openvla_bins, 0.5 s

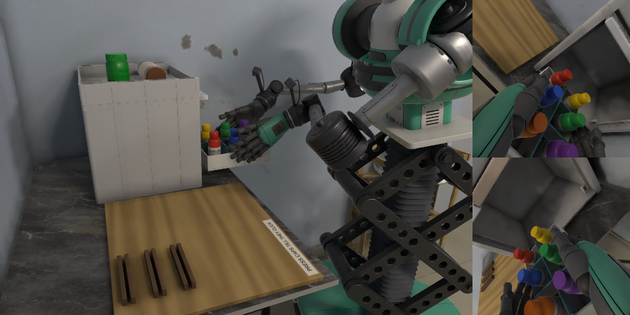R 18 -91 1121, -6 60 -80, -89 33 31, 29, tips 55 104 75, 26 141 100, 5 154 101, -17 145 97, -40 123 85. L 21 -81 1105, -76 3 65, 47 -67 57, 30, tips 56 -104 75, 27 -143 98, 4 -154 102, -18 -145 97, -40 -124 83. Base. Camera 1146, 1 -93 -37

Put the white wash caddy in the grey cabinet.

113 117 156 127 132 130 37 128 128 128 128 128 127 128 128 128 128 128 128 128 128 128 113 117 157 127 132 129 40 128 128 128 128 128 128 128 129 129 128 129 129 128 128 128 128 128 128
